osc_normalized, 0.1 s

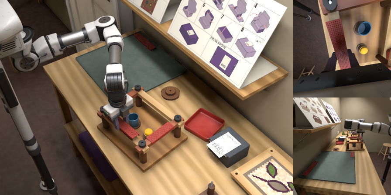R 442 -415 946, 0 -1 -100, 99 16 0, 34. Base. Camera 49 -1279 2018, 37 61 -70, 83 -55 -4

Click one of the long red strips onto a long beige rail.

[-0.004, -0.002, -0.011, 0.005, -0.028, 0.000, 0.99, 0.000, 0.000, 0.000]
